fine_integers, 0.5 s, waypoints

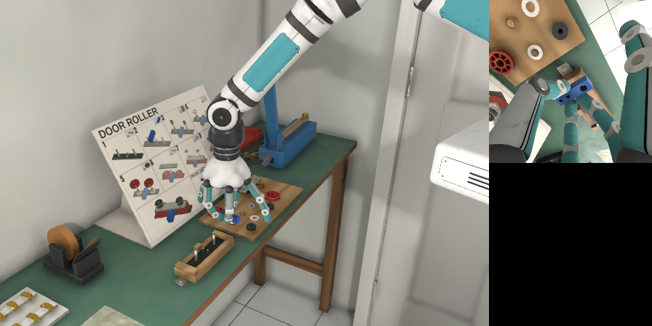R 553 353 75, 0 0 -100, -33 94 0, 15, tips 0 -14 146, 89 -29 145, 9 13 146, -9 13 146, -89 -29 145. Camera -153 959 665, 65 -61 -44, -68 -73 1
55256,35271,7472,5283,-30961,70,1482,0,-1424,14646,8888,-2871,14503,875,1342,14590,-893,1323,14618,-8888,-2871,14503

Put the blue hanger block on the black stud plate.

52831,42838,5508,4359,-31139,36,13,0,-574,14197,8898,-2871,14495,599,752,14295,-613,718,14310,-8897,-2872,14495
